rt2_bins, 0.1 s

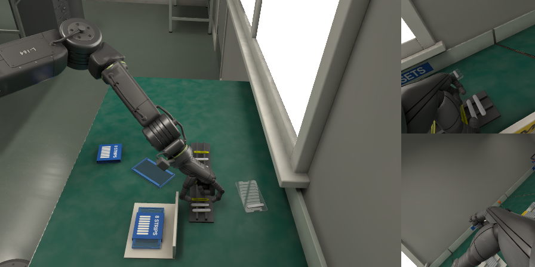R 485 -30 322, -16 98 -10, 98 16 8, 81, tips 13 -10 103, 18 89 104, 3 90 105, -11 90 102, -24 88 86. L 345 629 25, 29 -18 -94, -56 -83 -1, 30, tips 13 -10 91, 13 -69 92, 5 -36 62, -8 -34 56, -17 -33 50. Base. Camera 740 303 630, -63 49 -61, 58 81 5

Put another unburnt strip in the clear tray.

0 128 128 128 128 128 128 0 128 128 128 128 128 128 128 128 128 128 128 128 128 128 128 128 128 128 128 128 128 161 128 128 128 128 128 128 128 128 128 128 128 128 128 128 128 128 128 128
